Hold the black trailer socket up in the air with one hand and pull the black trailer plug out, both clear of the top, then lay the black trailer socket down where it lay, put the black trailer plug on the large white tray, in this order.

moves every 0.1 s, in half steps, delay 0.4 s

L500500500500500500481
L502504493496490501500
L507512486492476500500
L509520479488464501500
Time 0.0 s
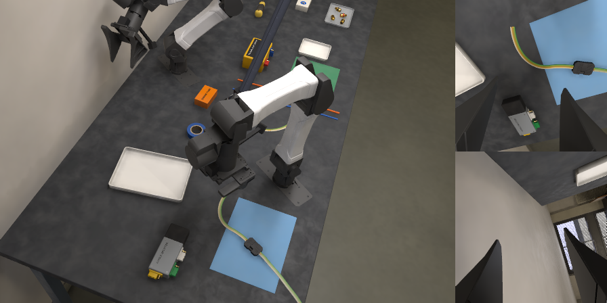C551 R433733516470553421590487458075 L525724408500600500560500420075

L510522475486460501500
L510522473486458501500
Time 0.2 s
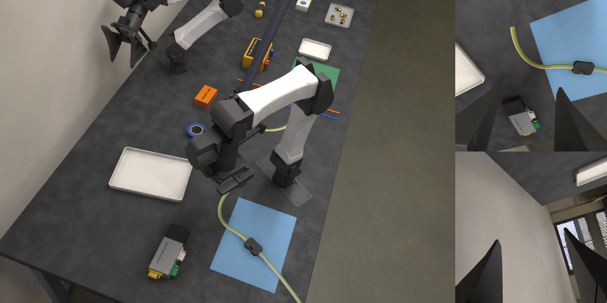C551 R433733516470553421590487458075 L525724408500600500560500420056

L511522470486458501500
L511522470486458501500
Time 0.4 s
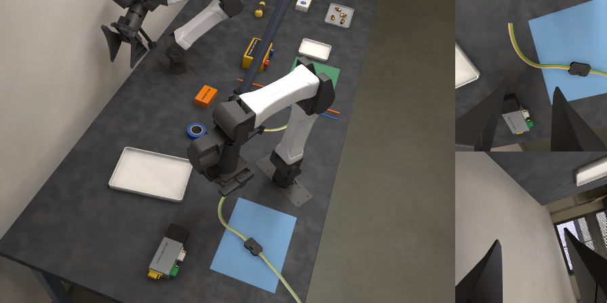C551 R433733516470553421590487458075 L526725407500600497567498426056

L511522470486458501500
L513522470486458501500
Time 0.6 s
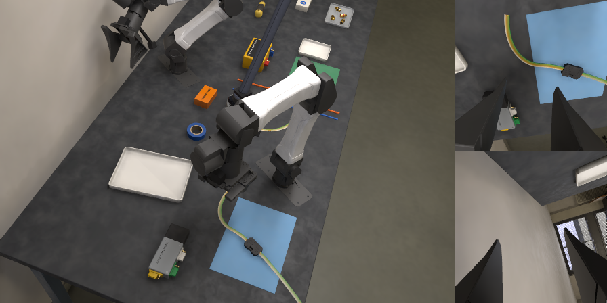C551 R433733516470553421590487458075 L527727404500600492577495436056

L513522470486458501500
L513522470486458501500
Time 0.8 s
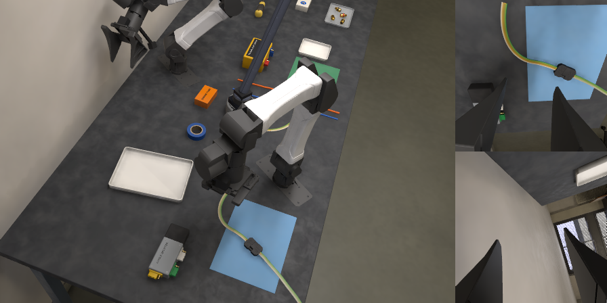C551 R433733516470553421590487458075 L528729402501599488585493447056

L513522468486458501500
L513524470486458501500
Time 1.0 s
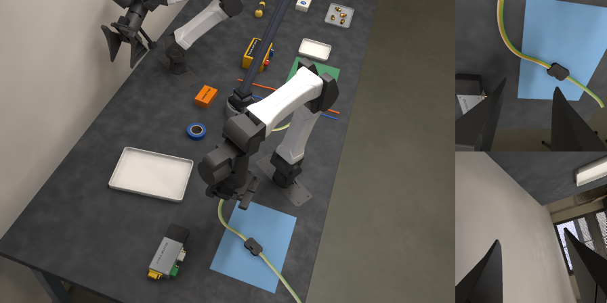C551 R433733516470553421590487458075 L529732399503599483591491460056

L513524470486458501500
L514524472486458501500
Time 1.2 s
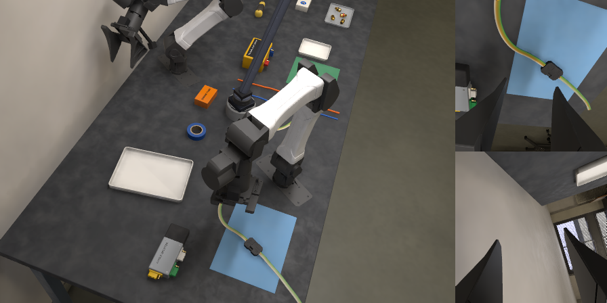C551 R433733516470553421590487458075 L530734396505598479596490473056

L514524472486458501500
L512526474486458501500
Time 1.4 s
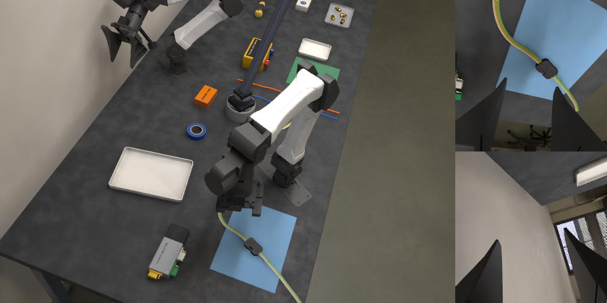C551 R433733516470553421590487458075 L531736393507597476599489487056

L512526474486458501500
L513526476485458499500
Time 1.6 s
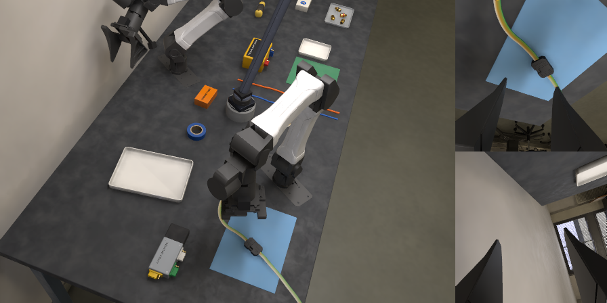C551 R433733516470553421590487458075 L533738390511596473599489501056

L511528479485458499500
L512530481486458501500
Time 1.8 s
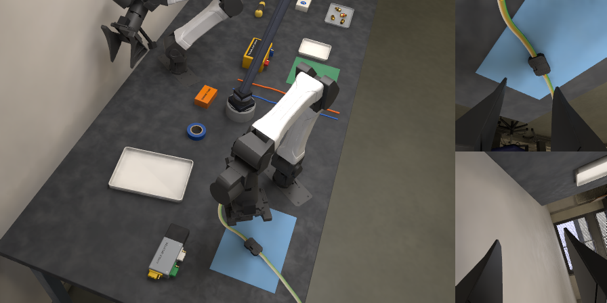C551 R433733516470553421590487458075 L534740388514594470598490515056

L512530483484458502500
L511532485484458502500
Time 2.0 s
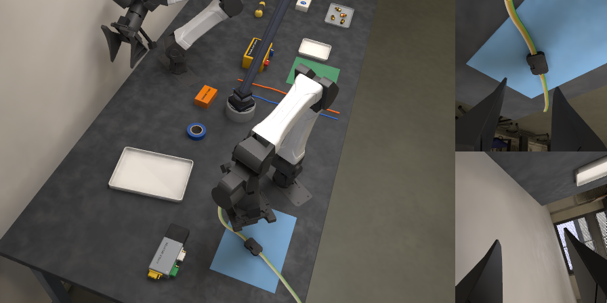C551 R433733516470553421590487458075 L535743386518593468595491529056

L509532487486458501500
L508526490490466500500
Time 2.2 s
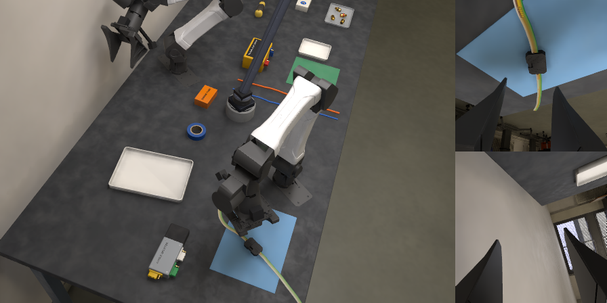C551 R433733516470553421590487458075 L536745384523592467591493542056

hold
hold
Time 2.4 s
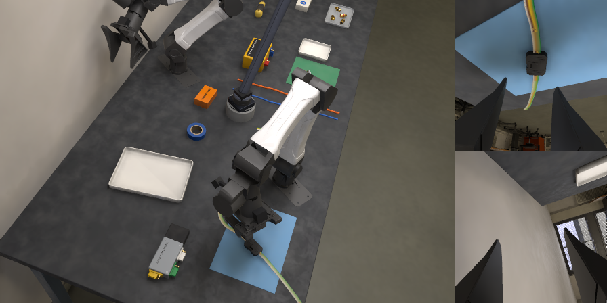C551 R433733516470553421590487458075 L537748382527590465584496554056

L500500500498498500500
hold
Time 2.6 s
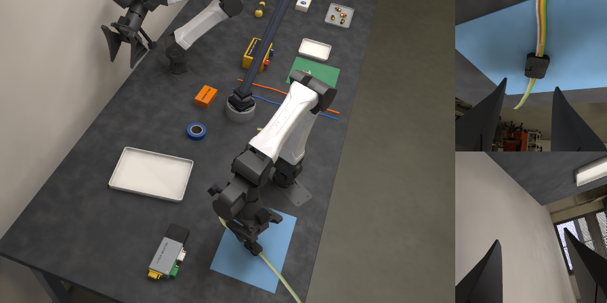C551 R433733516470553421590487458075 L538751381531589465576499565056

hold
L510508491500500498500
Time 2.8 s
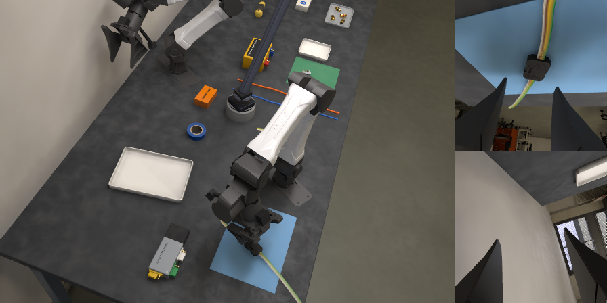C551 R433733516470553421590487458075 L538752381532588466573500568056

L524520482500502498500
L531530476499504496500
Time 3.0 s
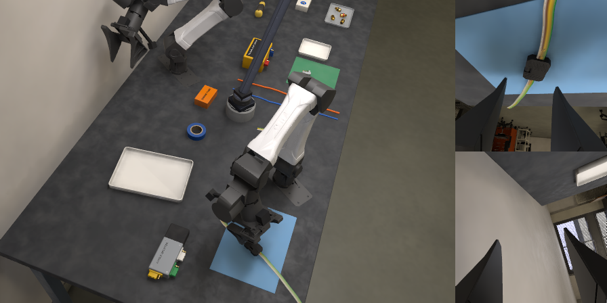C551 R433733516470553421590487458075 L538752381532588466573500568056

L530534478501504496500
L521536485
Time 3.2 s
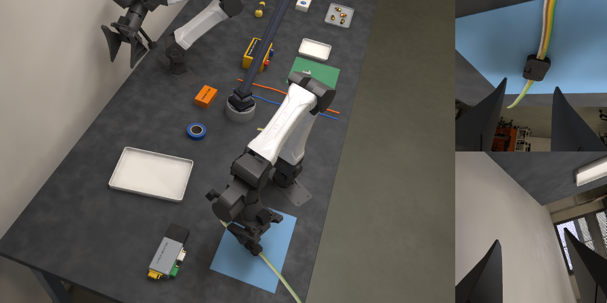C551 R433733516470553421590487458075 L538752381532588466573500569056

L512534491501502498500
L507524496
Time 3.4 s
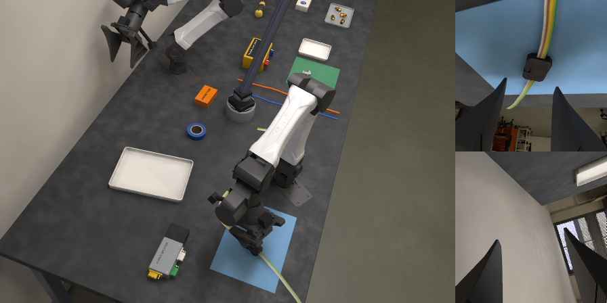C551 R433733516470553421590487458075 L541754379533588465573500568056

hold
L502504500
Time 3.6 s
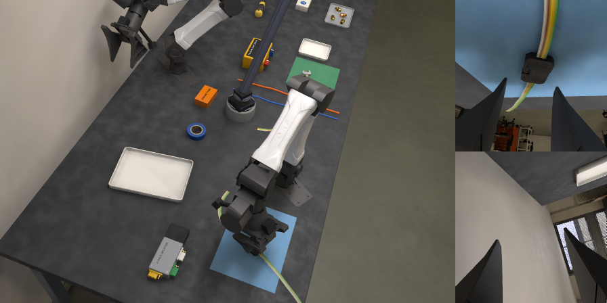C551 R433733516470553421590487458075 L543758377534587465574498567056

hold
L500502500500500500492
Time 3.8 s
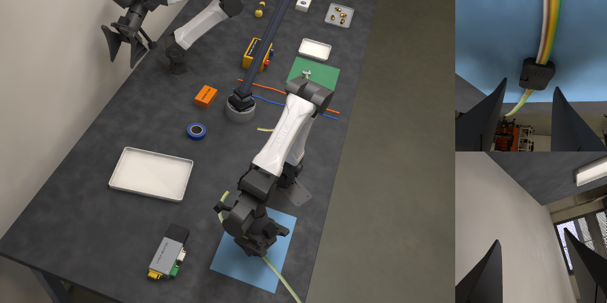C551 R433733516470553421590487458075 L544761376534587465574498567056

L502502500
L506504499
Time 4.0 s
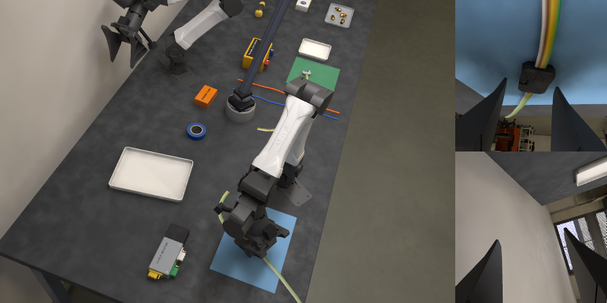C551 R433733516470553421590487458075 L545761376534587465574498567056

hold
hold
L502502500500500500460
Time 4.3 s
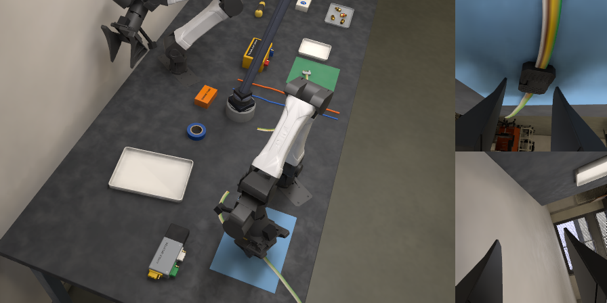C551 R433733516470553421590487458075 L545762376534587465575498567054

L502500500500500500460
L502500501500500498469
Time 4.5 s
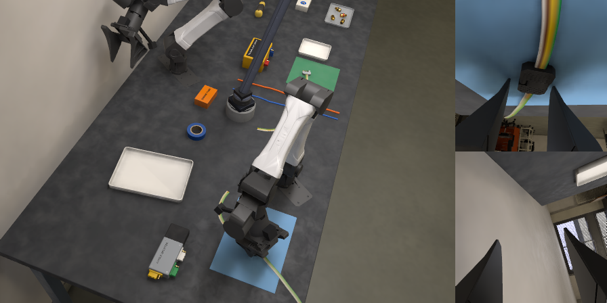C551 R433733516470553421590487458075 L545762376534587465574498567048

hold
R500500500500500500487
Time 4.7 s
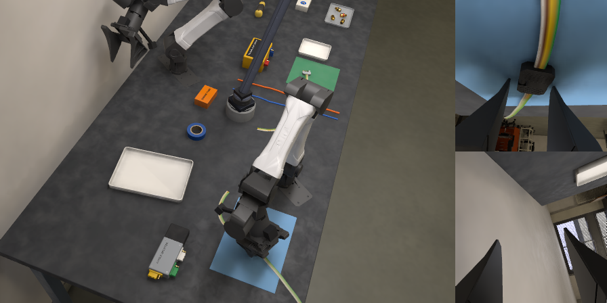C551 R433733516470553421590487458075 L545762376534587465574498567048

R509496487500498492500 L501488504500502502500
R523490466499494478500 L497468505499504504500
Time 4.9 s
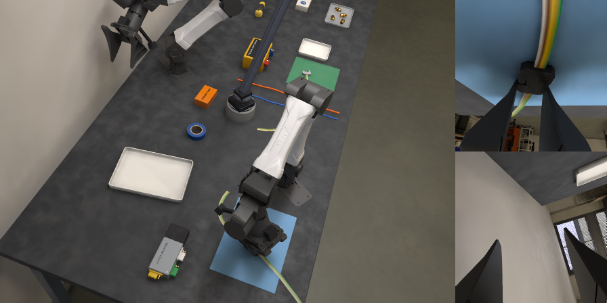C551 R433733516470553421590487458075 L545762376534587465574498567031

R533484449498494467500 L490452509499508515500
R537482440497492462500 L484446512498512525500
R540480437497492462500 L475446516498516533500
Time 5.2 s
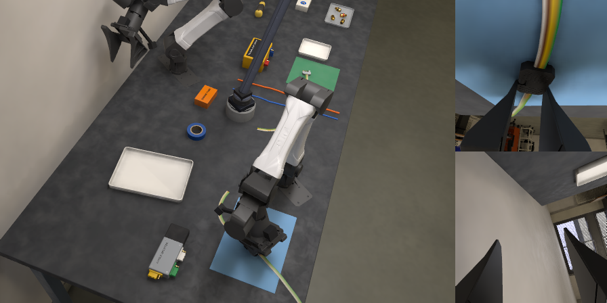C551 R433733516470553421590487458068 L545762376534587465575498567031

R539480433497494462500 L470446520497518538500
R541478430497494462500 L463446527497518538500
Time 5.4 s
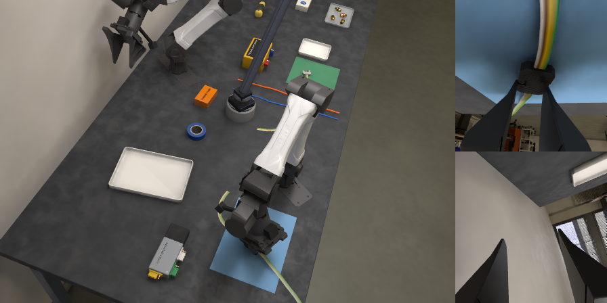C551 R435732514475554420590482459062 L545760376532588464575499566031

R538478429499494461500 L460448532497518538500
R538476427499494463500 L455448536497518538500
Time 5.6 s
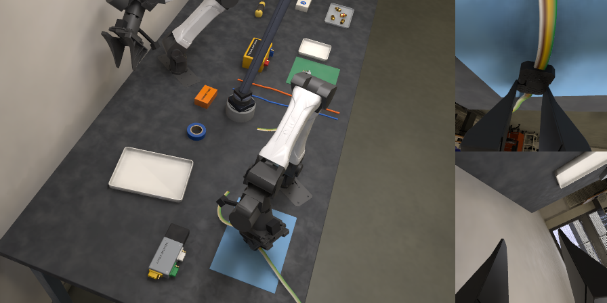C551 R439730508484556419588470462062 L544755377525589463577505563031

R541476424497492464500 L451450537497518538500
R543474424497492464500 L450450539497518538500
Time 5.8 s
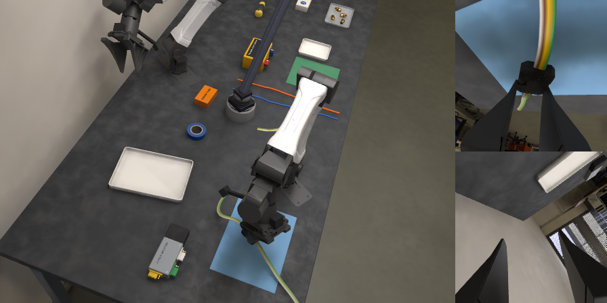C551 R443729502494556417584459466062 L541750379512591461580515559031

R544474426497492462500 L446452542497518538500
R543474424497492462500 L441452545497518538500
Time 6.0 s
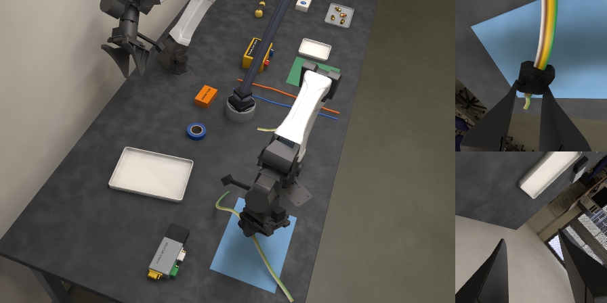C551 R447726496503556417579448468062 L537745382498591459580525554031

R544476426497492462500 L437454546497518538500
R544474428495492462500 L437456546497516538500
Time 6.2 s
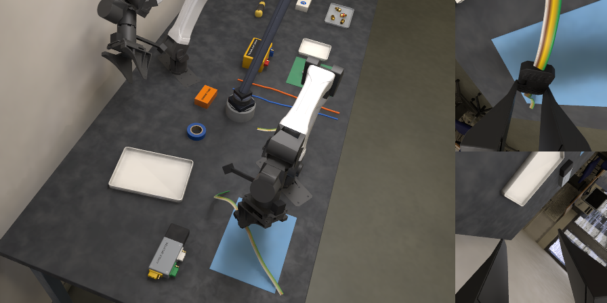C551 R451724489512554417573438470062 L532740385484590459579536549031

R544474428494492460500 L436456549495518538500
R543474430497492462500 L436456549495518538500
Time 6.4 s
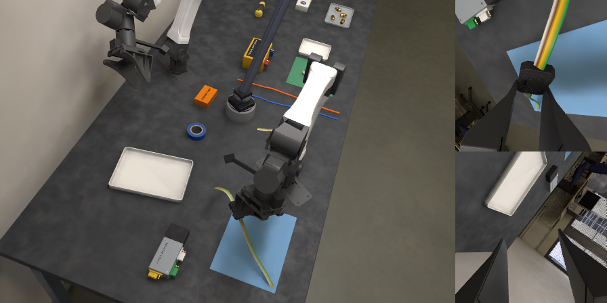C551 R455722482521552417565430473062 L528735389471587459577546544031

R541476432497490462500 L436458549497518540500
R540478435497490462500 L436460551497518540500
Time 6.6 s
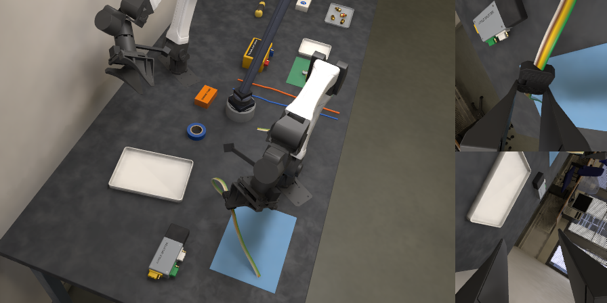C551 R459720475530548417557422475062 L522731393459582460574555539031

R541480439497490462500 L436462551497518538500
R539480441496492460500 L436462549495518540500
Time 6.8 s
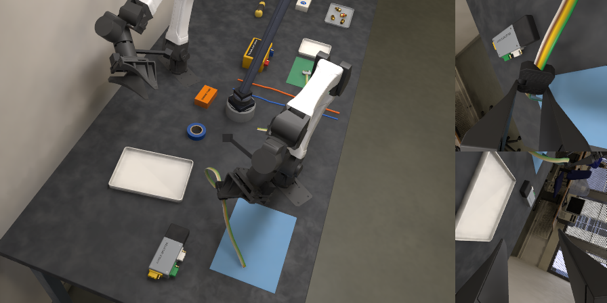C551 R463717468538542417547415478062 L516727398447576462568565534031

R538482443496492460500 L438464548495518540500
R537484448494490460500 L441466547497518540500
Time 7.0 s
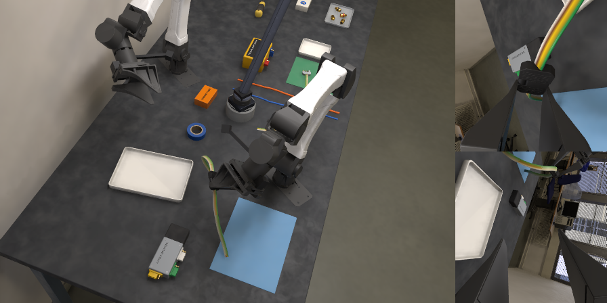C551 R467715462545536418536409479062 L510723402436568465562573530031

R534488455497490462500 L445466546497518540500
R534490461497490462500 L449470543497518540500
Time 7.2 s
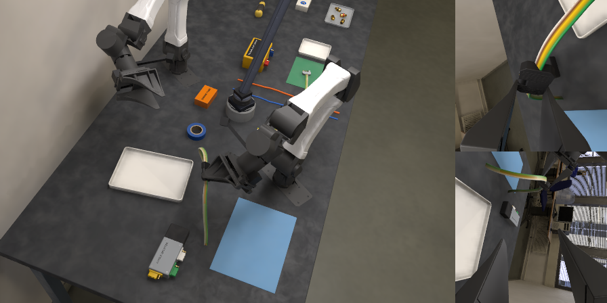C551 R471713456551530420525405481062 L505720407427560468554580526031

R531492466497490462500 L450472541495518540500
R523496478497492470500 L464480531497514530500
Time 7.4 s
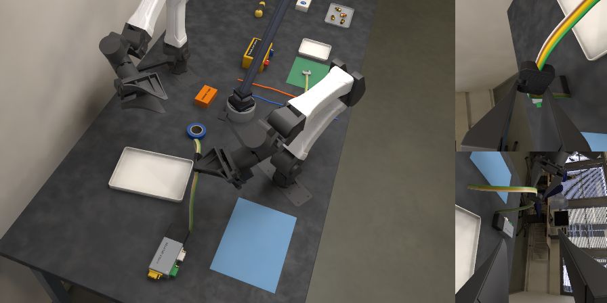C551 R474711451557521420513402483062 L499717411418549471545587521031

L482486519498508517500
R506500499 L494492508
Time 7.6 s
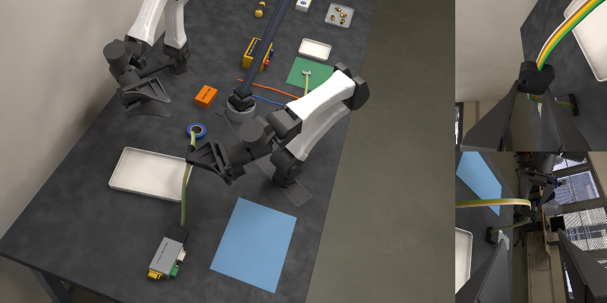C551 R477710446561513422501401485062 L494714415411539476535592519031

hold
hold
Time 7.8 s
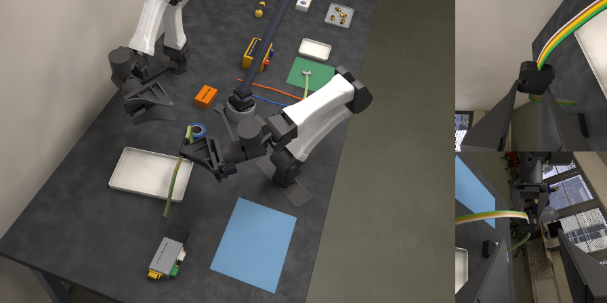C551 R480709443564504424489402485062 L489712419406527481524596516031

hold
hold
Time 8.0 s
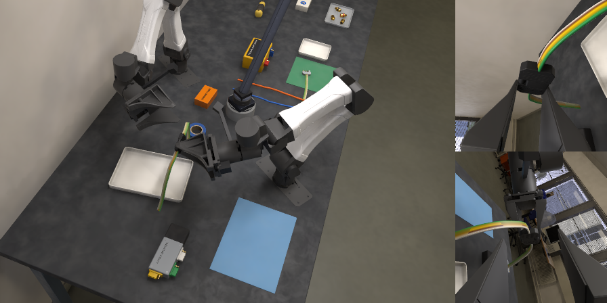C551 R481709441566499424482403486062 L487711421404521483519597514031

hold
hold
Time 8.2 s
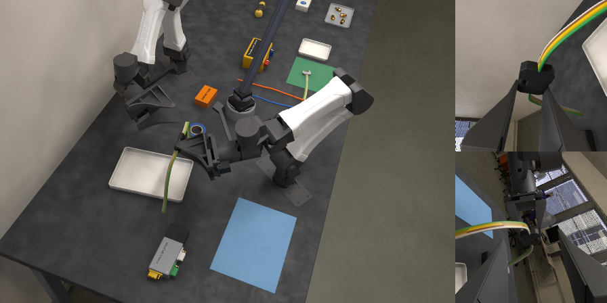C551 R482708441566499425482403486062 L487711421404521484519597514031

hold
hold
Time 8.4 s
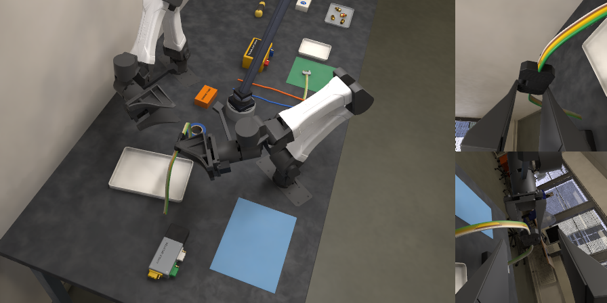C551 R482708441566499425482403486062 L487711421404521484519597514031

hold
hold
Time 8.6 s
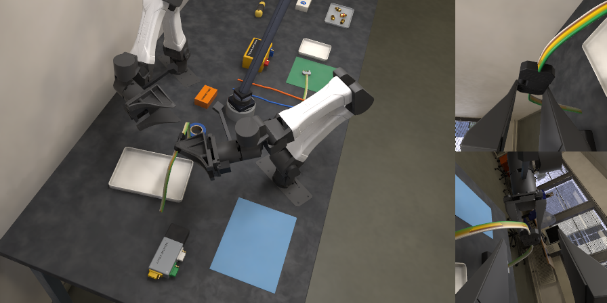C551 R482708441566499425482403486062 L487711421404521484519597514031

hold
hold
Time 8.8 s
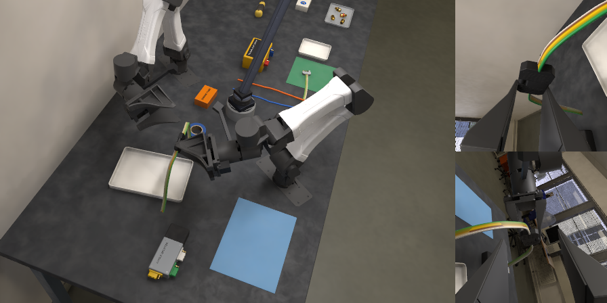C551 R482708441566499425482403486062 L487711421404521484519597514031

hold
hold
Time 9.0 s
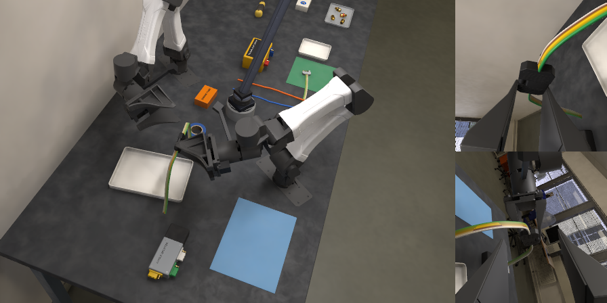C551 R482708441566499425482403486062 L487711421404521484519597514031

hold
hold
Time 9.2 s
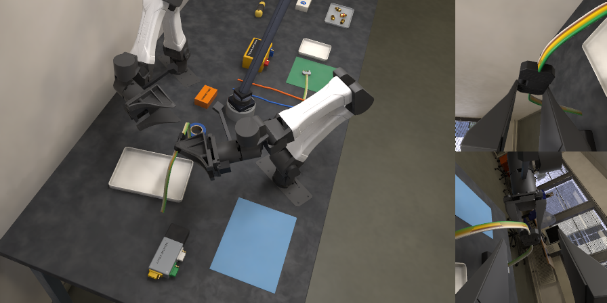C551 R482708441566499425482403486062 L487711421404521484519597514031

R507508471502498500500
R515514443506498501500
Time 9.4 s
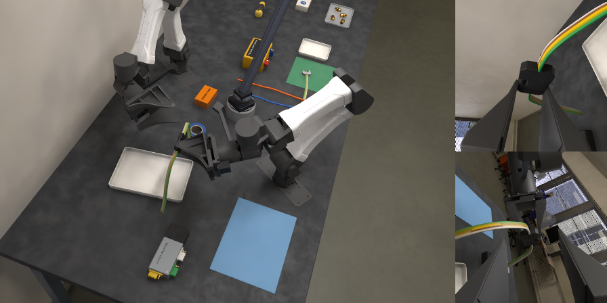C551 R482708441566499425482403486062 L487711421404521484519597514031

R518518430508498500500
R519514434506498501500
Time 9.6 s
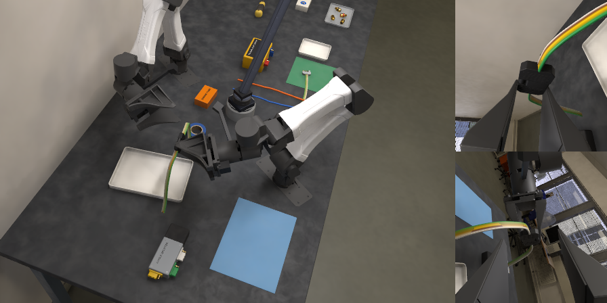C551 R482708441566499425482403486062 L487711421404521484519597514031

R517512444506498501500
R516508455
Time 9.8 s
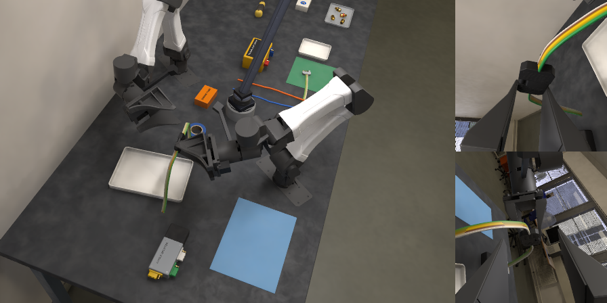C551 R482709438566499425482403485062 L487711421404521484519597514031

R510504473504500501500
R505502486502500501500
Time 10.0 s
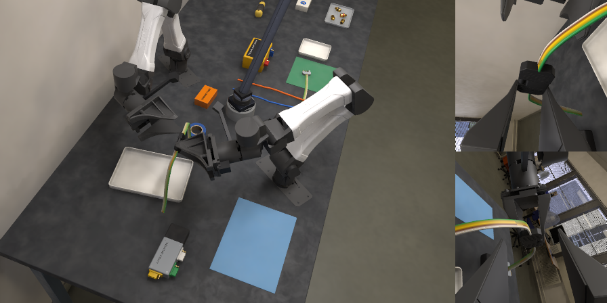C551 R484711431566502425482403482062 L487711421404521484519597514031

R501502496
hold
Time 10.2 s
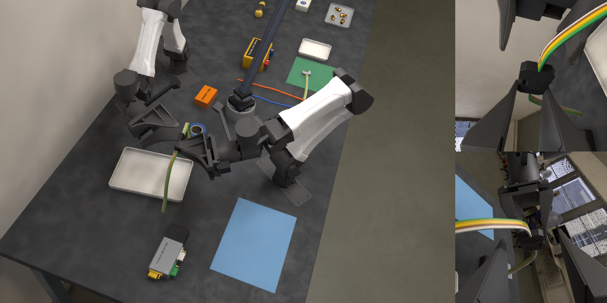C551 R486712427567503426483403480062 L487711421404521484519597514031

R500502500500500500485
R500502502
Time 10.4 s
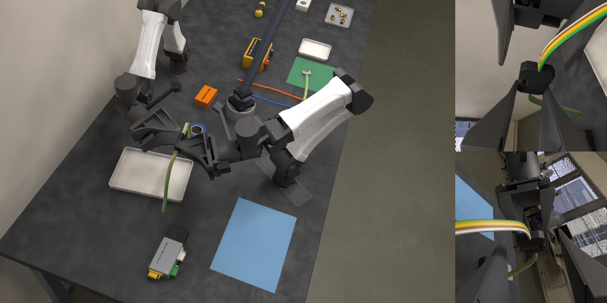C551 R486712424567504426483404479062 L487711421404521484519597514031

R501502506500500500460
R501502504500500500460
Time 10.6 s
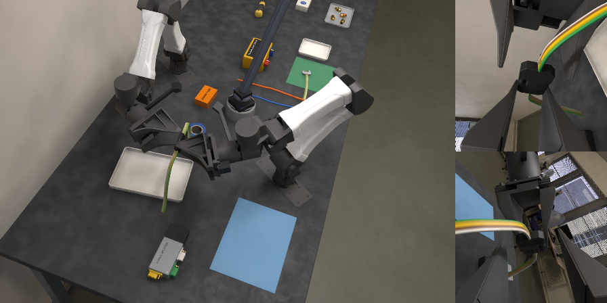C551 R486712424567504426483404479062 L487711421404521484519597514031

R502502501500500500490
R500500502500500500490
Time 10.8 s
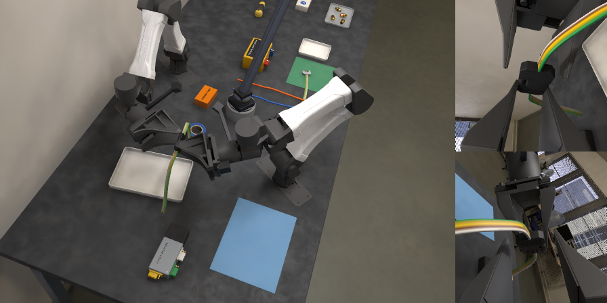C551 R486712424567504426483404479047 L487711421404521484519597514031

R503498505500498500490 L499498494500498502500
R518494522496486501500 L501504471498484499500
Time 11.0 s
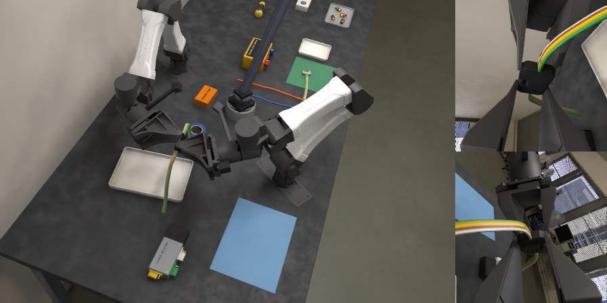C551 R486712425567504426483404479031 L487711422404521484519597514031

R531486542494470499500 L503510446497470495500
R544480563490456500500 L508516422494456493500
